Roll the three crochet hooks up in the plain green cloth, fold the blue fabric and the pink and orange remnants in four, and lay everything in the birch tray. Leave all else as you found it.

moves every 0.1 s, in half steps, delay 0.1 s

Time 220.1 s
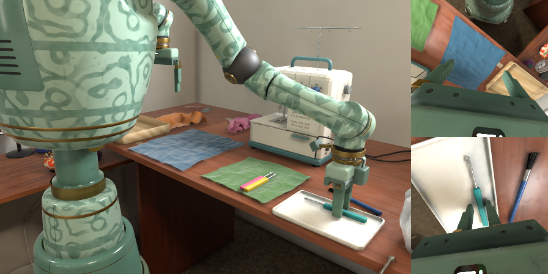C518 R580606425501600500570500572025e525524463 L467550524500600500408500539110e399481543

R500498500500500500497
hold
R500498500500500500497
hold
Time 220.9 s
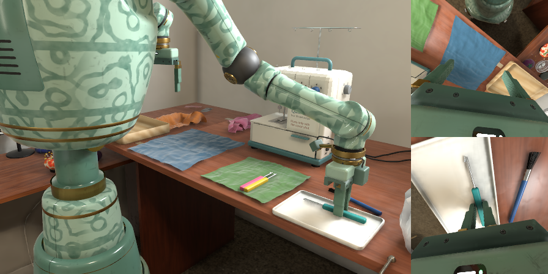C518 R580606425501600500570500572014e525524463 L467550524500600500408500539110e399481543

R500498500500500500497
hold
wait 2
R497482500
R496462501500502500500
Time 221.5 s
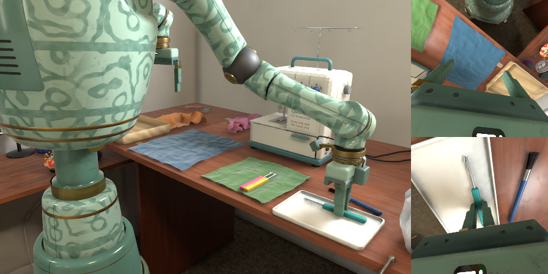C518 R580604425500600500570500572013e524523464 L467550524500600500408500539110e399481543

R489450509500504500500
R480448514501508502500
R476462518501520502500
R476482521501530502500
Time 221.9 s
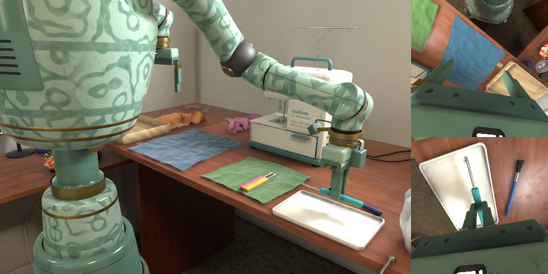C518 R577594428501600500575499566013e523519471 L467550524500600500408500539110e399481543

R474494525500534500500
R470498526500534500500
R468498527500534500500
R468498527501534502500
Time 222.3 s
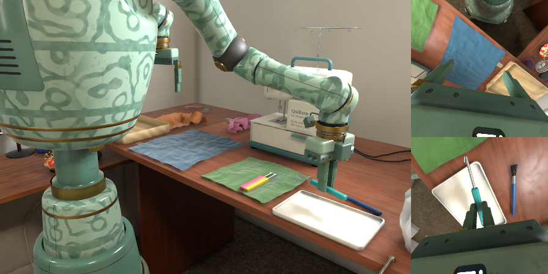C518 R571594433501600500589499545013e517517477 L467550524500600500408500539110e399481543

R469500529501534502500
R469500529500534500500
R466498529500534500500e476480528
R466498529501534502500
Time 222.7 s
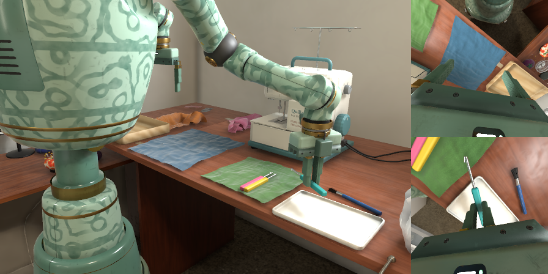C518 R564593440501600500598499521013e512514483 L467550524500600500408500539110e399481543

R468498527501532502500
R469500529500532500500
R471498527500534500500
R469498529500534500500
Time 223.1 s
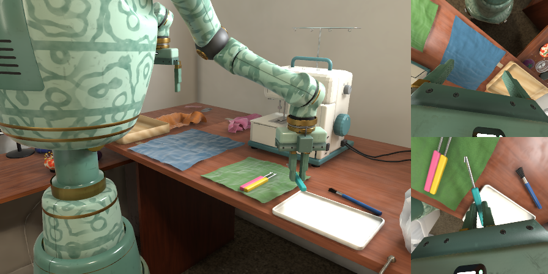C518 R557593446501600500600499496013e506510488 L467550524500600500408500539110e399481543

R468500527500534503500
R468500530501534502500
R468498527500534500500
R468498527500534500500
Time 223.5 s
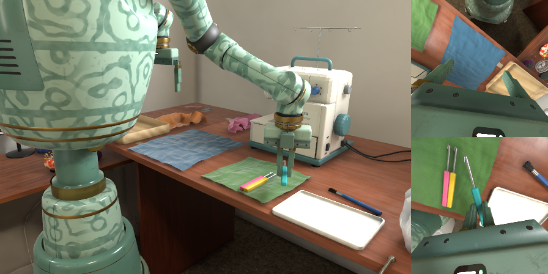C518 R551593452500600500596500471013e499507492 L467550524500600500408500539110e399481543

R469498529500534500500
R469500529500532500500
R470500526501532502500
R471504525501534502500e481482511
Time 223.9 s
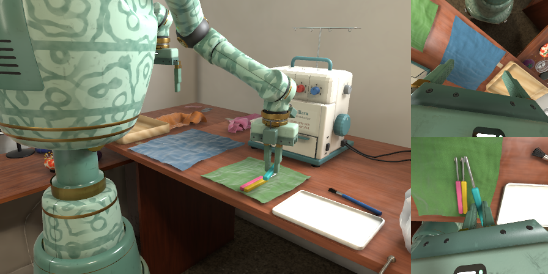C518 R544593458500600500585500448013e493503495 L467550524500600500408500539110e399481543

R469516529500532500500e477486509
R469528532500526500500
R472532526500518500500
R480528517500512500500
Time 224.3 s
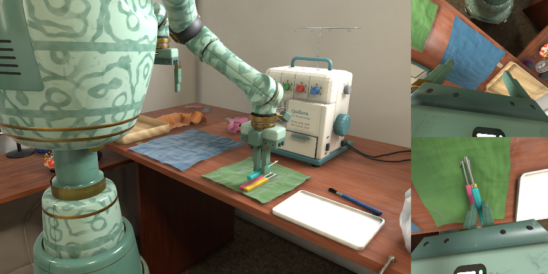C518 R538598464500600500573500432013e488502496 L467550524500600500408500539110e399481543

R491516508
hold
hold
hold
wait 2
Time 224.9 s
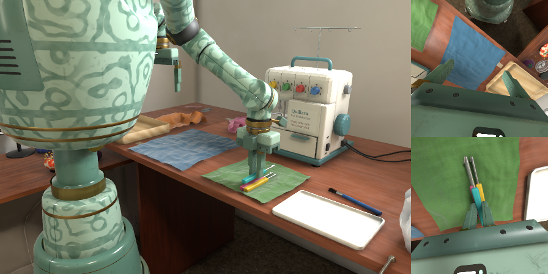C518 R537600465500600500572500430013e487503495 L467550524500600500408500539110e399481543

hold
R500498497
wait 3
R498500501
R498504501502502499500
R498508501
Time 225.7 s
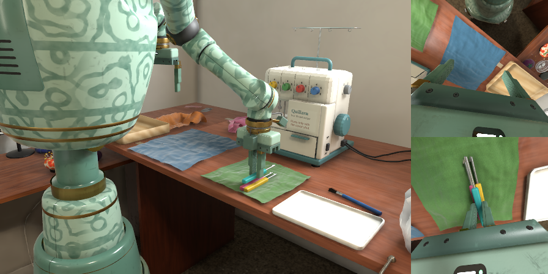C518 R537600465500600500572500430013e487503495 L467550524500600500408500539110e399481543

R500510500500500500500
R502508499
R499506498
R499506498
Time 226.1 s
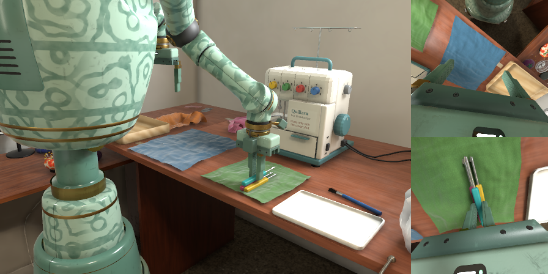C518 R537602465500600500571500430013e487504495 L467550524500600500408500539110e399481543

R500506500
hold
hold
hold
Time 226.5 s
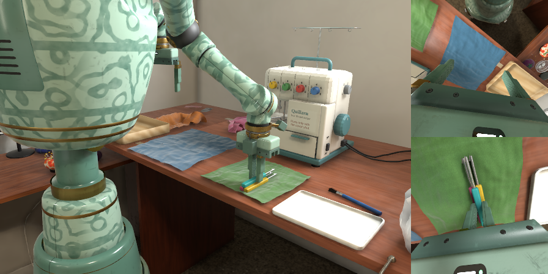C518 R537603465500600500571500430013e487505494 L467550524500600500408500539110e399481543

hold
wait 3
R499498498500500500522
hold
R500498500
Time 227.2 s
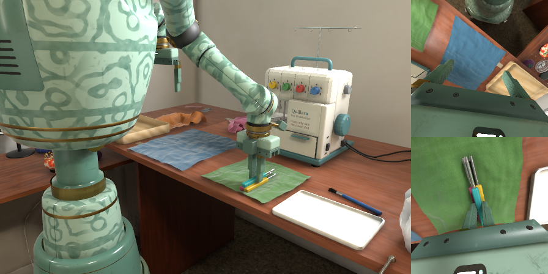C518 R536603465500600500571500430035e487504495 L467550524500600500408500539110e399481543

R500498500
R500496500
R500492500
R499480498
